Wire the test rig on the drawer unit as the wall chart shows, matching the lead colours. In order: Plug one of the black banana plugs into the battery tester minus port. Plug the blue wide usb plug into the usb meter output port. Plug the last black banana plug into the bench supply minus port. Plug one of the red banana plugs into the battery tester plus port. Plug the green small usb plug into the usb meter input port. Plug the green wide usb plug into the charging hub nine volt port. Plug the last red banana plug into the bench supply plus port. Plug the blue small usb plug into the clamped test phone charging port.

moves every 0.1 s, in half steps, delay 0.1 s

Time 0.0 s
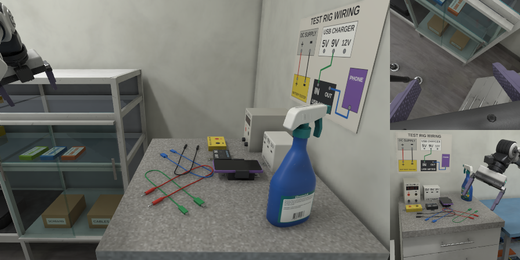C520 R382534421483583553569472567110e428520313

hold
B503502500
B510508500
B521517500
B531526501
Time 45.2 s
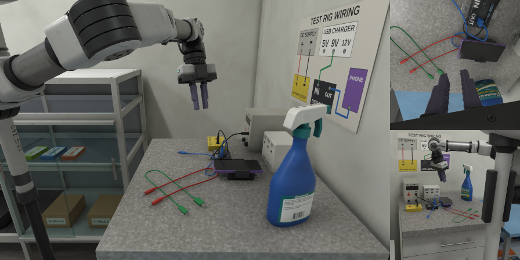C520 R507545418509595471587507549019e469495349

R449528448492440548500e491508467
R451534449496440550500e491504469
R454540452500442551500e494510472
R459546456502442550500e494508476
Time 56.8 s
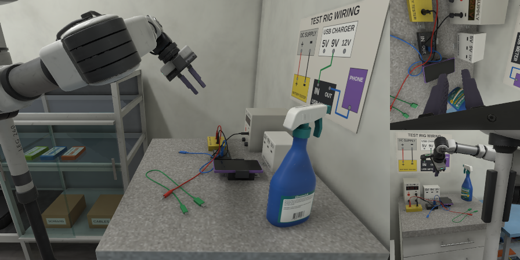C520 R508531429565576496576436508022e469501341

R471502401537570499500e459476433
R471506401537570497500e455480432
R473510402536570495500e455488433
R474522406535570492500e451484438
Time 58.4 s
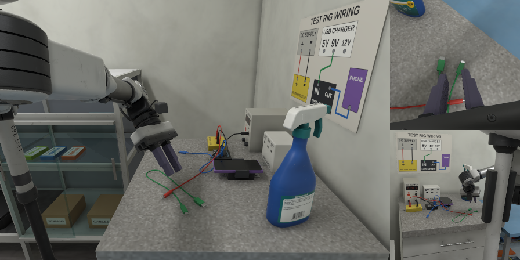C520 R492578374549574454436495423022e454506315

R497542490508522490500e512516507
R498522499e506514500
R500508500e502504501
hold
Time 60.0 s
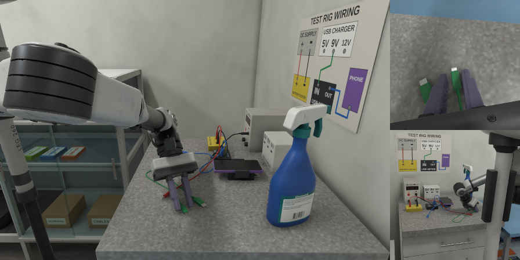C520 R499593366528573438408501460022e461513323

R500504500502500501479
hold
hold
hold
hold
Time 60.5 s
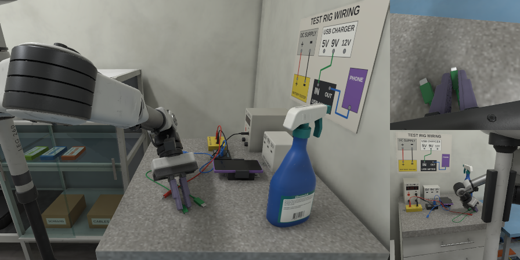C520 R499593366527574438408501460011e461514323

hold
R500478500
R496452499499494502500
R484432496494474515500
R470430495489452528500
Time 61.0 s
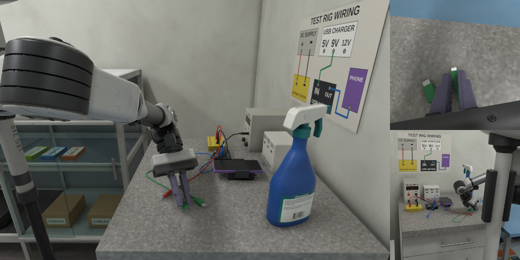C520 R499587366528574439410499457011e459508321

R456434492486438535500
R448440491484434537500
R442444495482434536500e441442469
R440450505480434535500e451474466
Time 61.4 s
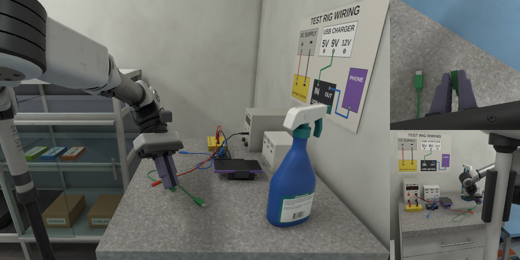C520 R489574364536575445439474425011e448493315

R443458525479434533500e473488481
R452466546479434533500
R467478569477432532500
R480490580476432529500e542488552
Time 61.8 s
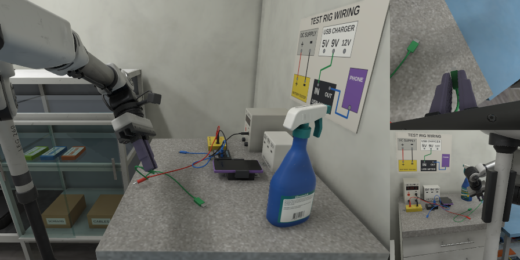C520 R478566371543577453487453413011e446489315

R493498585473432526500e561520553
R504500585474432524500e560526555
R517502584472434523500e553512563
R526500583470434523500
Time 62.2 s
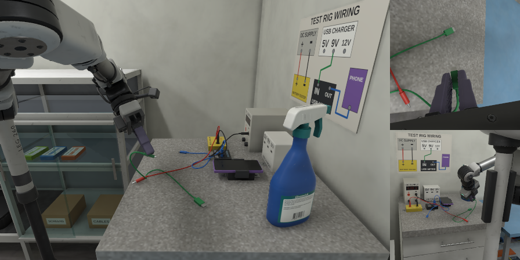C520 R477565388550577461537440429011e457492327

R537500578469432520500
R544500575469432518500e530510546
R552500571468432518500e531526536
R553500569466432517500e526518538
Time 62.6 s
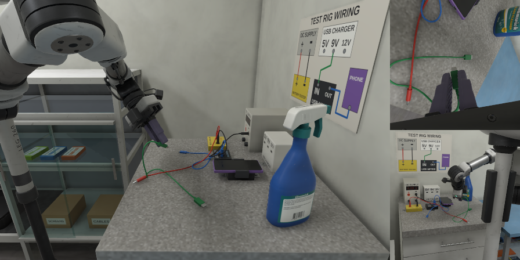C520 R485565404556576469570436470011e464493338

R553500569465432514500e518504541
R553500569463432512500e522518536
R555500568462432509500e521518536
R558502567462434509500e517510539
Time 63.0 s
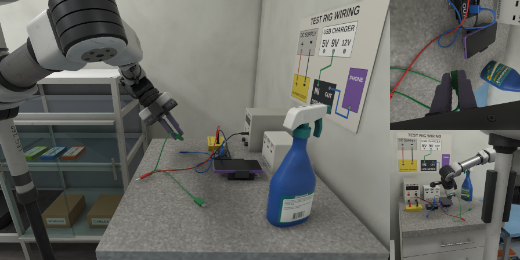C520 R496565418562575477578442523011e468496346

R559502563461434507500e517522534
R561506560459434506500e515520527
R566514551458434503500e512512526
R572518542457436501500e513524518
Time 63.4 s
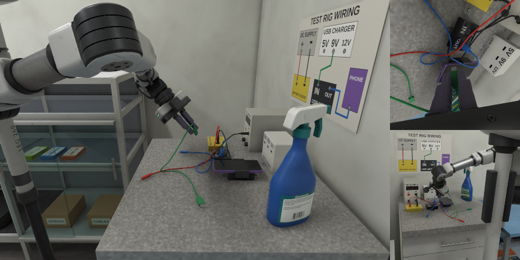C520 R508566431567573486558459570011e471499353

R575524533457436501500e510524508
R574532524455436500500e505512508
R564542518458440497500
R546552513463448496500
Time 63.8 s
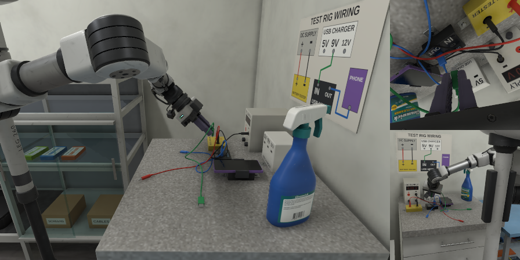C520 R523571438572569495520486597011e473502356

R525550507475466497500
R508540501
R501522498
hold
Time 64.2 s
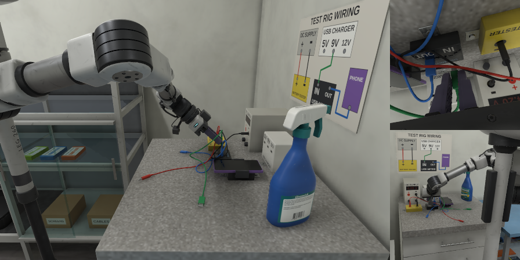C520 R527581440574568500500500600011e474505357

hold
R503504499
R506506500502500501500
R504514500
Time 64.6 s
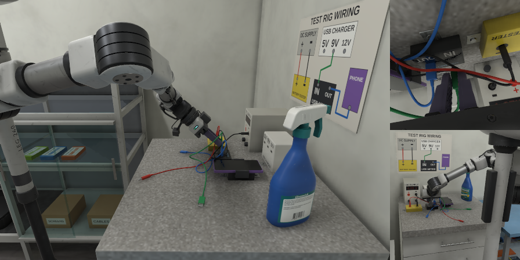C520 R528581439574568500500499600011e474505357

R500518500
R500514500
R500506500
R496500500
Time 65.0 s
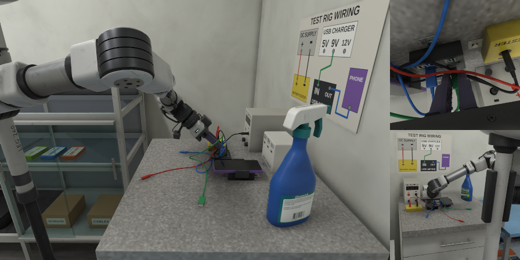C520 R528584440573568501500499600011e475507357

R491500501
R493498502
R496500500
R498500499499500502500
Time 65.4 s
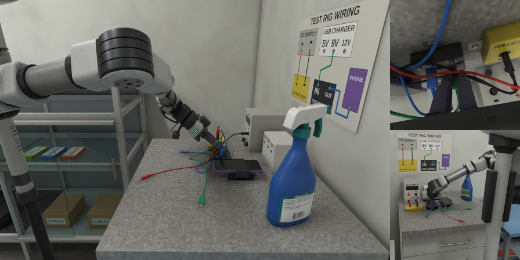C520 R527584440574568501500499600011e475507357

hold
R502500501
R502502501
R502506501
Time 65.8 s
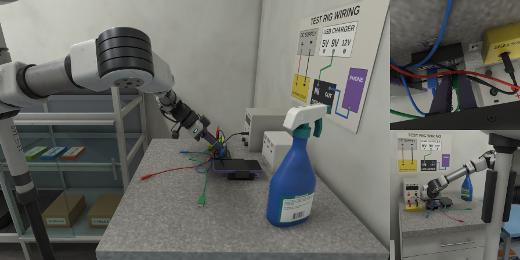C520 R527584440573568500500499600011e475507358

R500508500
R500512500
R500514500
hold
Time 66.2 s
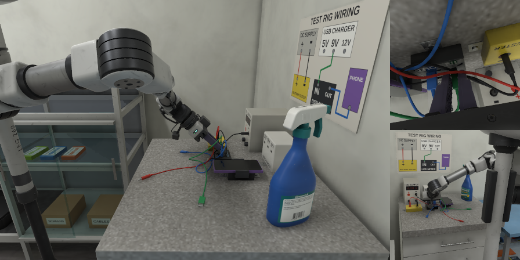C520 R527584440574568500501499600011e475507358

hold
R500504500
R500494500
R498492499
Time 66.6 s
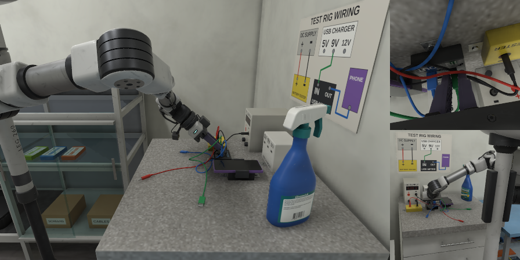C520 R527584440573568500500499600011e475507358

hold
hold
R499504502
R499508502
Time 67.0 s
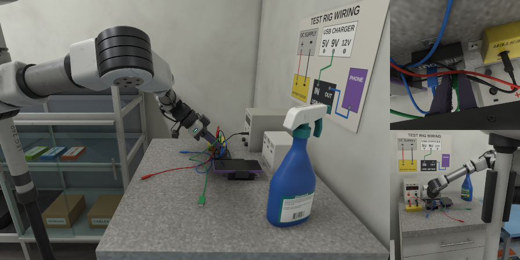C520 R527584440573568500500499600011e475506357

R500510500
R500510500
R500514500
hold
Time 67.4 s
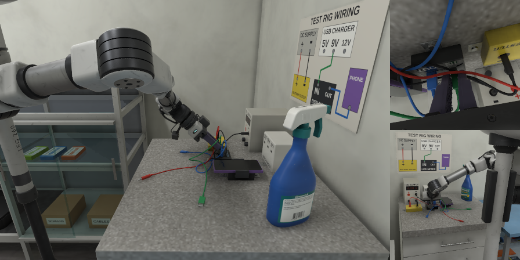C520 R527584440574567500501499600011e475507358

hold
R500504500
R501494498
R503494499
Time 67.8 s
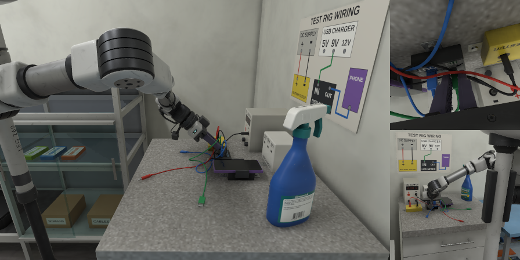C520 R527584440573568500500499600011e475506358

R507494498
R506502500
R503506499
R500508500
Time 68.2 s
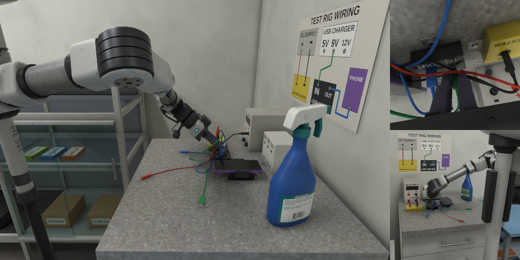C520 R528584440573568500500499600011e475507358

R500508500
R500512500
R500516500
R500518500
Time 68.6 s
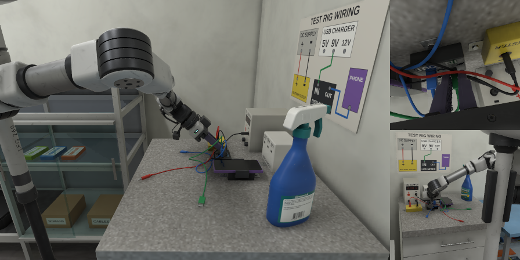C520 R528584440574567500501499600011e475507358

hold
hold
R500506500501500503500
R500496500
R498494499
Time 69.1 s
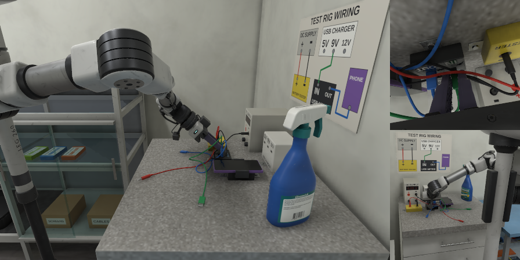C520 R528584440574567500501499600011e475507358

R496494499499500502500
R496500499499500502500
R498504499
R500508500
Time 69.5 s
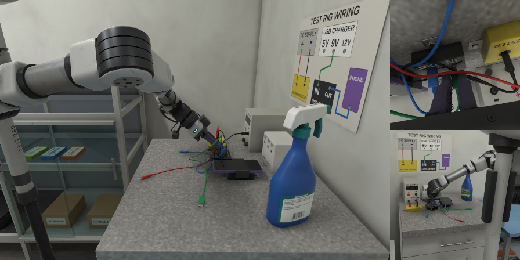C520 R527584439573568500501499600011e475506357

R500510500
R497512501
R498514499
R498514499
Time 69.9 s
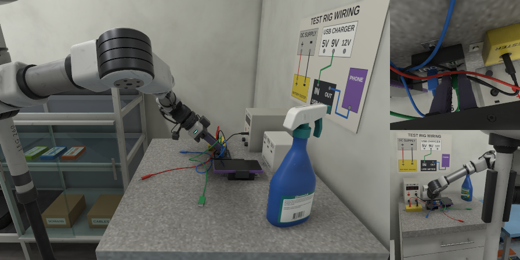C520 R527585439574567500501499600011e475507358

R500514500
hold
hold
R502516501
R504522500
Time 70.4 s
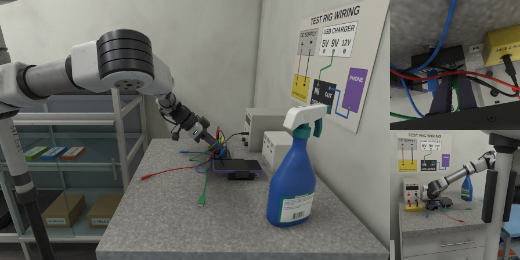C520 R527585439574567500501499600011e475507358

R504526500
R504528500
hold
hold
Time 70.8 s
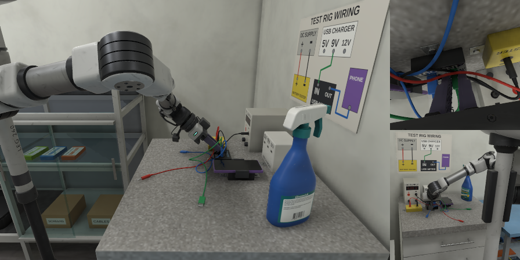C520 R527586439575567500501499600011e475508358

hold
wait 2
R501508498
R498496499
R498494499
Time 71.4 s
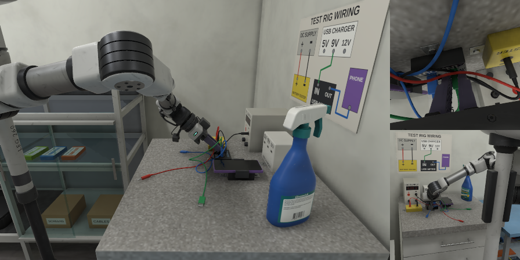C520 R527586439573568500501499600011e475508358

hold
hold
R498494499500500500510
hold
hold
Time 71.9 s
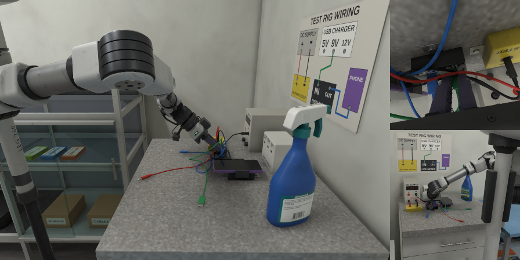C520 R527586439573569501501498600011e475507357

hold
hold
hold
hold
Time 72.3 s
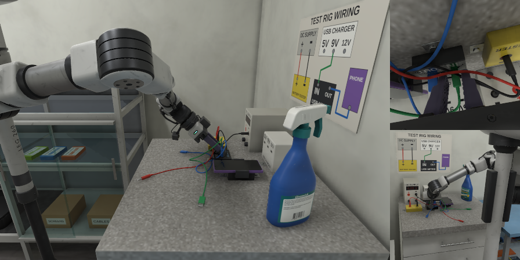C520 R527585439573569501501499600021e475507357

hold
R485480501
R468458499503504499500
R461442496514520503500
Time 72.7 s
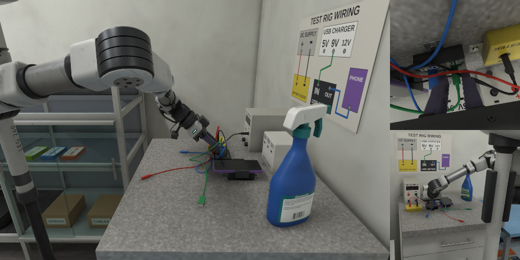C520 R524581439573568501501498600021e474504357

R465440491526540506500
R475438488535556509500
R482438485540562509506
R489436479540566507500
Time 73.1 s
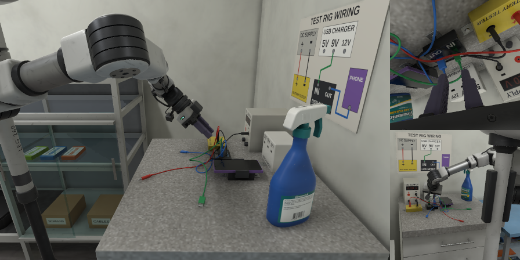C520 R518568437568573492535477591021e473501354

R493436478539568504500
R495436479536570501500e500500500
R498438478535570498500
R496438477533570498500
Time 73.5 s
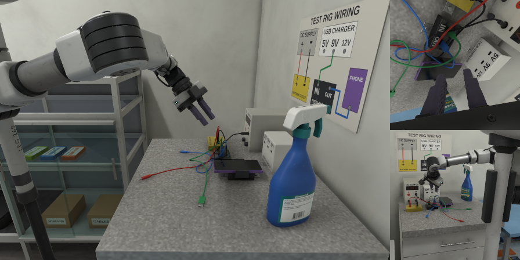C520 R517555432560578481572458555027e472501353

R496436477532572495500
R496434477530572494500
R497436473529572492500
R498440465526574488500
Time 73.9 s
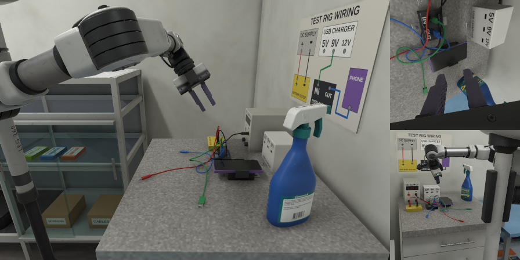C520 R516542427550582472586449503027e472498355

R497446458524574488500e487468499
R497458447522574487500e481458488
R496468438519574484500
R494484431518574481500
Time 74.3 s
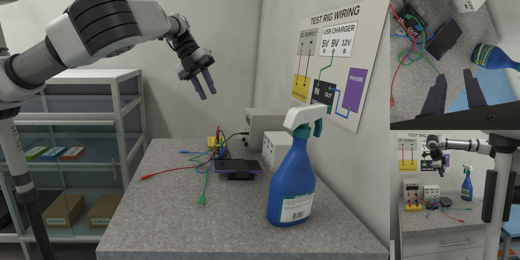C520 R515533417539583461569445452027e468491352

R492498431516574480500
R494512431514574480500
R495524436510574478500e483484476
R495536440509574476500e486486482
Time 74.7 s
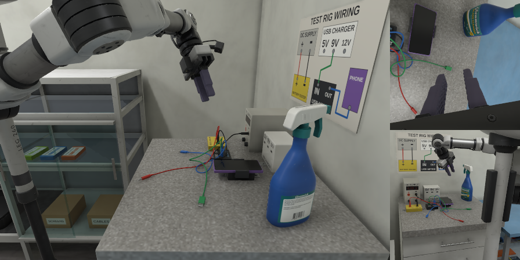C520 R514535403528583453527446420027e466490346

R494544448507574475500e495500485
R492556459506572474500e507522492
R494560466503572471500
R495564474501572470500e509514510
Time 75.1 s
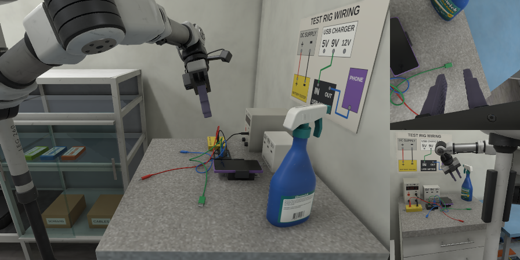C520 R513545394516582444473449418027e466493344

R495562479499572470500e509502521
R494562481495572468500e512510520
R495564479494570466500
R495566481490568464500e514520520
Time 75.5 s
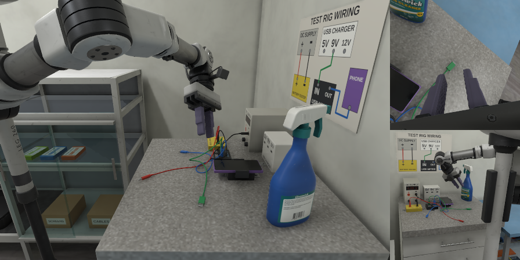C520 R512558390504578438427459445027e469495348

R495564481488568463500e511508528
R494562481486568463500e513516527
R494562481485566460500e516526521
R494566483483566461500e516520532
